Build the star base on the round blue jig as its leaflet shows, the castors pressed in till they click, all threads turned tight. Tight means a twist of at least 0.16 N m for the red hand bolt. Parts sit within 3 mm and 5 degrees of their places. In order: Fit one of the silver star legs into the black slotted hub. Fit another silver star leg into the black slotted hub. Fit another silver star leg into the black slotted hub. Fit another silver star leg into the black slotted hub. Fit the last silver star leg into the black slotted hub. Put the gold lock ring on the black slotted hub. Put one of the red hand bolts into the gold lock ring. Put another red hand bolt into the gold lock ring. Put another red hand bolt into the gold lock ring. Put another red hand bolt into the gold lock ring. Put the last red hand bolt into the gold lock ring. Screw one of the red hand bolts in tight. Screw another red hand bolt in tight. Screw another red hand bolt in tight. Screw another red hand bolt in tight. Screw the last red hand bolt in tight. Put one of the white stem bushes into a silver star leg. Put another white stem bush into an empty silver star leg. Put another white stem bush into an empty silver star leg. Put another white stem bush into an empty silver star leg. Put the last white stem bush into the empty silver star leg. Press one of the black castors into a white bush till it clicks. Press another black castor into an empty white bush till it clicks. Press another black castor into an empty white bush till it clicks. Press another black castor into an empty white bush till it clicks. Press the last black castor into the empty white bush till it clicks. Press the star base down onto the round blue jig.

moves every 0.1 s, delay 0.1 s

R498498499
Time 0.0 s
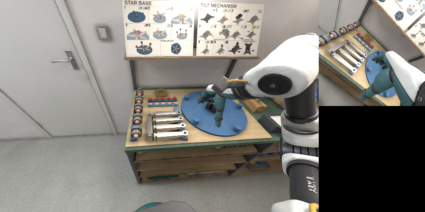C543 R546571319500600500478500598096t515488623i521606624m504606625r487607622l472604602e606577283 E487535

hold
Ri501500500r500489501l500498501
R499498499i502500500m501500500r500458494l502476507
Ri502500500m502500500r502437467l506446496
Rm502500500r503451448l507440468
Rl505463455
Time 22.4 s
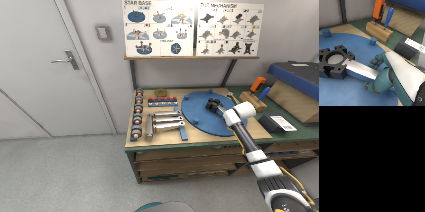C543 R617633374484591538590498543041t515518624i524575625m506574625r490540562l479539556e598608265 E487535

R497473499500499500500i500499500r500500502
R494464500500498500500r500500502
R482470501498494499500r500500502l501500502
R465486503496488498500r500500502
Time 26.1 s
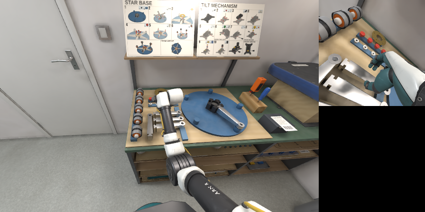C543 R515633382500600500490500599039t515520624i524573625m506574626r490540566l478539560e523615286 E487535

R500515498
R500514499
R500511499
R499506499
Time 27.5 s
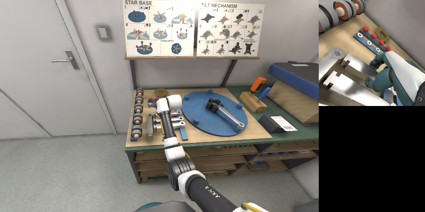C543 R515641382500600500490500599027t515525624i524568625m506567626r490540565l479539559e524618283 E487535

R500496499i498484496m499485494r500500497l500500497
R500489499t503530489r500500497
R500479499i498484495m500485494r500500497l500500498
R500469499r500500497l501501498
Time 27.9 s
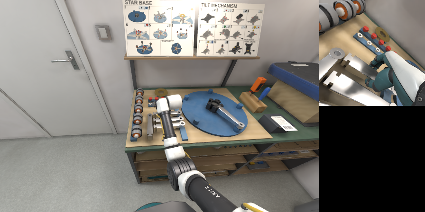C543 R516640382500600500490500599025t515527624i523567626m505567625r490540561l479540556e524618283 E487535

R503463499
R514464501500501499500r500501498l500501498
R527468502500503499500
R541479503500504500500
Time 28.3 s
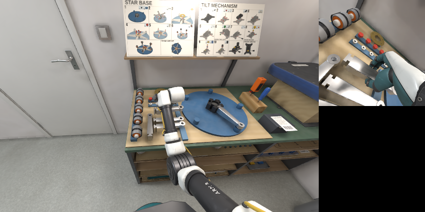C543 R518628382500600501490499600025t515526624i523567625m506566625r491540558l479541553e525614287 E487535

R549487504500505501500r499501498l500501498
R553492504500506500500
R553492504500506500500
R551492504500506500500r500502499
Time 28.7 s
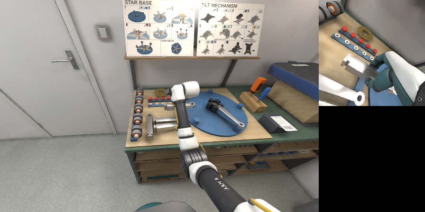C543 R537622384500600501497499600025t515526624i523567625m506566625r490541556l478542551e538614291 E487535

R552492504500506500500
R552492504500506499500
R549492503500505499500
R538493502500504500500
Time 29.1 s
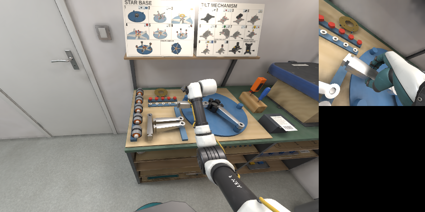C543 R558620386500600500506500600025t515526624i523567625m506566625r490543555l478542551e555611292 E487535

R527494501501503500500
R512496500
R504497499
hold
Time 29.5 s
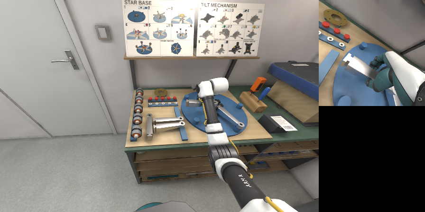C543 R570619387500600501510499600025t515526624i523567625m506566625r490543555l478542551e564609292 E487535

hold
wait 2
B499497501
R499497499 B498493502
B497487504
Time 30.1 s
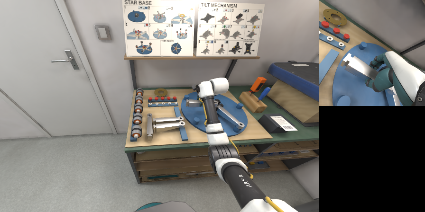C543 R571619387501600501510499600025t515526624i523567625m506566625r490543555l478542551e564609292 E487535

B495481505
B494475507
B492471509
B491466510
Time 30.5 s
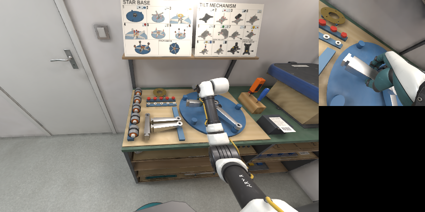C543 R571619387501600501510499600025t515526624i523567625m506566625r490543555l478542551e565608292 E487535

B490462511
B490458512
B489455514
B488452514
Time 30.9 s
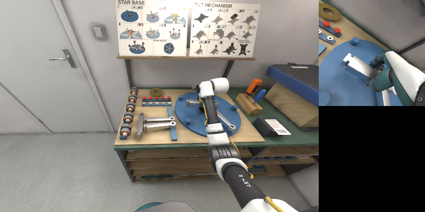C543 R571619387501600501510499600025t515526624i523567625m506566625r490543555l478542551e565609293 E487535

B488450515
B488449515
B487447516
B486446515
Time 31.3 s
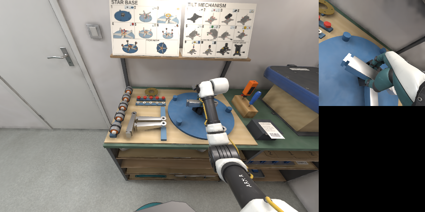C543 R571619387500600501510499600025t515526624i523567625m506566625r490543555l478542551e564609293 E487535

B486446515
B487449515
B488450515
B488452514
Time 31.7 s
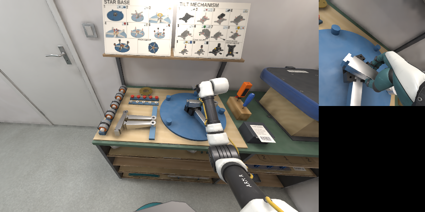C543 R570619387500600501510499600025t515526624i523567625m506566625r490543555l478542551e563609293 E487535

B489454514
B489457513
B490461512
B491465510
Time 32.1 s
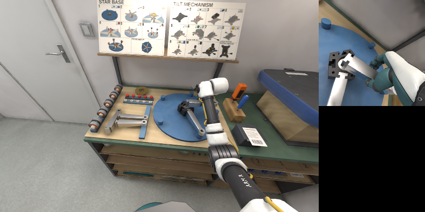C543 R570619387500600501510499600025t515526624i523567625m506566625r490543555l478542551e563609293 E487535

R498497498500500500500 B493470509
R498497499 B494474507
B495479506
B496485504
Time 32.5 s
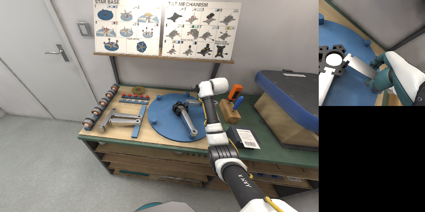C543 R570619387500600501510499600025t515526624i523567625m506566625r490543555l478542551e563609293 E487535

B497491503
hold
hold
hold
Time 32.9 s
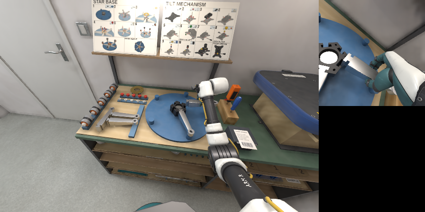C543 R570619387500600501510499600025t515526624i523567625m506566625r490543555l478542551e563608293 E487535

hold
hold
hold
hold
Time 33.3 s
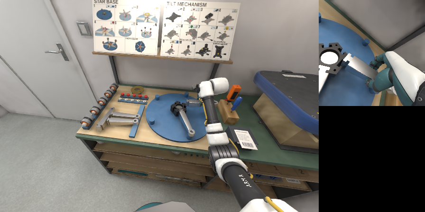C543 R570619387500600501510499600025t515526624i523567625m506566625r490543555l478542551e564608292 E487535

hold
R497499499500500501500
R495502499
R494504498500501502500
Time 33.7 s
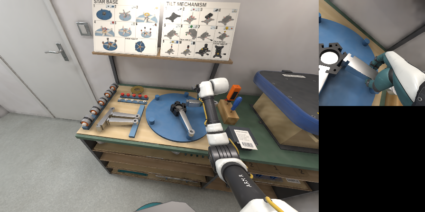C543 R570619387499600500510500600025t515526624i523567625m506566625r490543555l478542551e564608292 E487535

R495504498501501502500
R497502499
R498501499
R499501499
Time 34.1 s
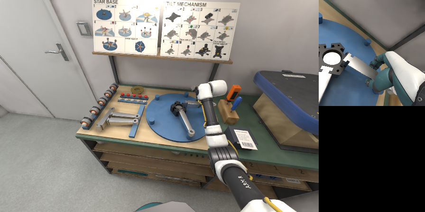C543 R568622387497600501511499599025t515526624i523567625m506566625r490543555l478542551e563610291 E487535

R499503499
R500503499
R499503498
hold
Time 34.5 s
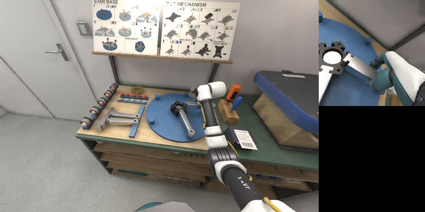C543 R568624387497600501511499599025t515526624i523567625m506566625r490543555l478542551e563611291 E487535

R499499499
R500497499500500500500
hold
hold
hold
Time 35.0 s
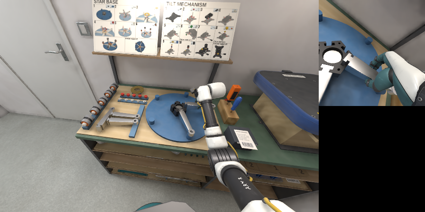C543 R568625387497600501511499599025t515526624i523567625m506566625r490543555l478542551e563611290 E487535

hold
R499496499
Rt504531488i499485495m499486495
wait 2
R498501498499500496500
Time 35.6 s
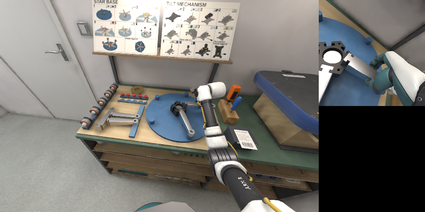C543 R568624387497600501511499599025t515527624i524568625m505567626r490543555l478542551e563611290 E487535

R497504498499501493500
R497508499499501493500
R498510499500500494500
R499512499
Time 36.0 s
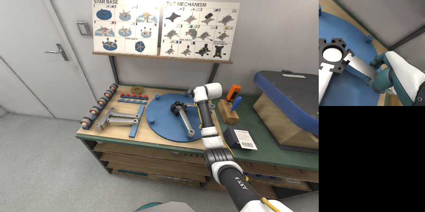C543 R568627387504600500512500599025t515527624i524568625m505567626r490543555l478542551e560612291 E487535

R499512498
R500509499500500503500
R500505499501500505500
R500501499501500504500
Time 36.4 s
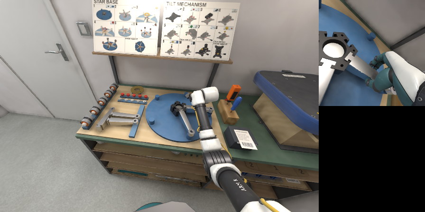C543 R568632387506600500511500599025t515527624i524568625m505567626r490543555l478542551e559614289 E487535

hold
hold
Rt502523493i499488497m500489496
Rt501508498i500496499m500496499
Rt500499500i500501500m500501500
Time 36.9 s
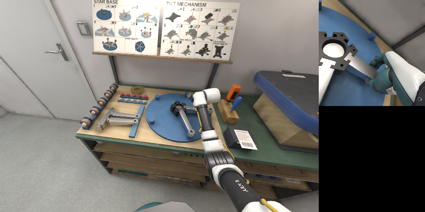C543 R568633387502600500511499599025t515527624i524568625m505567626r490543555l478542551e561614288 E487535

Rt500497500i500503500m500503500
R499498499t500496500i500505500m500505500
Rt500493500i499508500m500507499r500498504l500498504
Rt500495500i499503500m500505499r500499503l500499503
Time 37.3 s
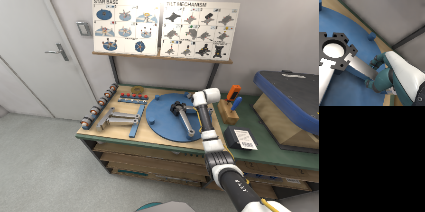C543 R568633387502600500511499599032t515523624i524571625m506570626r490543555l478542551e561614288 E487535

Rr500498506l501498506
R500497498t500501500i500498500m501499500
R500490498l500500503
R499481499i500499500r500500502l500500502
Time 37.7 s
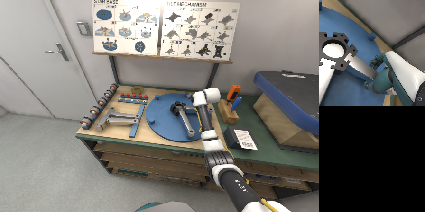C543 R568633387502600500511499599041t515519624i524574625m506575625r490541562l479539557e561614288 E487535

R498471499r500500502l500500502
R496468498500502499500r500500502
R486474497499506497500r500500502
R475486497499511495500r500500502
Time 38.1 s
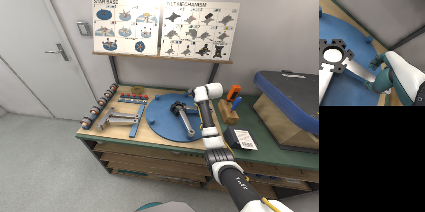C543 R568624387503600501512499599039t515520624i524573625m507574625r490541564l478539559e560611291 E487535

R466499496498515493500
R464505496498516492500
R463504496497516493500
R465500496497516493500
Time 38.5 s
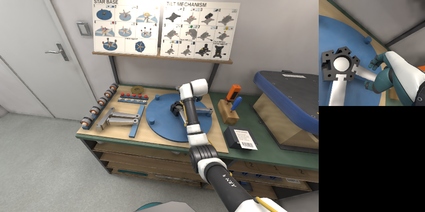C543 R556622386511599497530500595039t515520624i524573625m507574625r490540566l478539559e543611294 E487535

R465499496496517493500
R466500496496516493500
R471500496497513494500
R478500497498510496500
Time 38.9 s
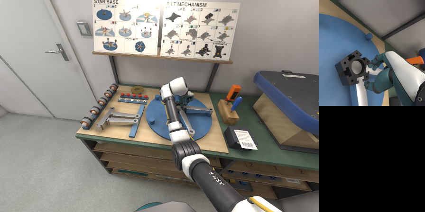C543 R543623384518598488552501586039t515520624i524573625m507574625r490540566l478539559e527606295 E487535

R488499497
R495498499500502499500
hold
hold
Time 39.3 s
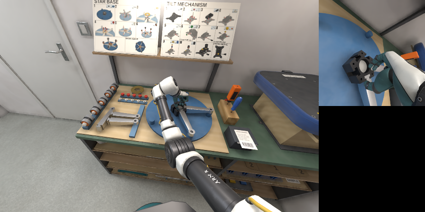C543 R537623383521597485559500580039t515520624i524573625m507574625r490540566l478539559e521603296 E487535

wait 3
R500499498
hold
R500499499
hold
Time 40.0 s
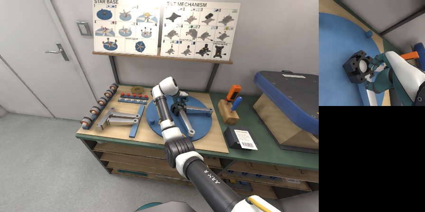C543 R537623383521597485559500581039t515520624i524573625m507574625r490540566l478539559e521603296 E487535

hold
hold
B500500503
B500501513
B500501528
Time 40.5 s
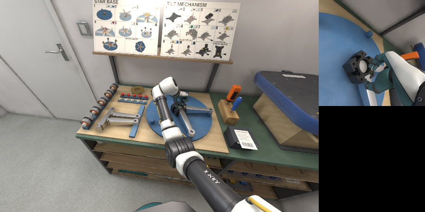C543 R537623384521597485559500581039t515520624i524573625m507574625r490540566l478539559e521603296 E487535

B500502543
B500502556
B499503566
B499503572
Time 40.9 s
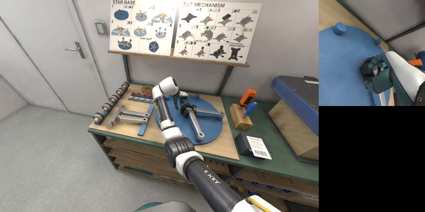C543 R537624384521597485559500581039t515520624i524573625m507574625r490540566l478539559e521603296 E487535

B499503576
B500503576
B500503572
B500502566
